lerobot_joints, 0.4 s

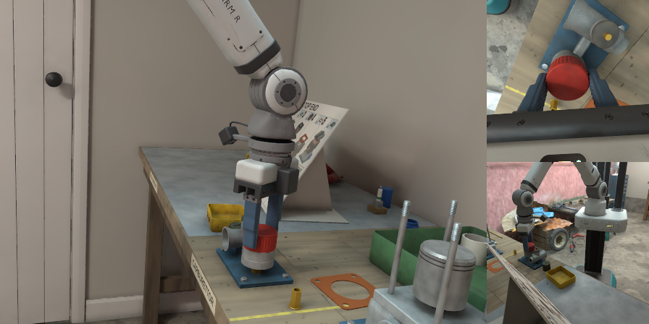R joints 25 42 95 0 42 54, 579 -244 72, 0 0 -100, 98 19 0, 52. Torso joints 484. Camera 123 -641 307, 70 69 -20, 71 -69 10
{"j1.pos": 25.2, "j2.pos": 42.4, "j3.pos": 95.5, "j4.pos": 0.0, "j5.pos": 42.3, "j6.pos": 54.0, "grip.pos": 47, "t1.pos": 484.1}

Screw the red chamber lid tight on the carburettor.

{"j1.pos": 25.1, "j2.pos": 42.2, "j3.pos": 95.5, "j4.pos": 0.2, "j5.pos": 42.2, "j6.pos": 80.0, "grip.pos": 38, "t1.pos": 484.2}
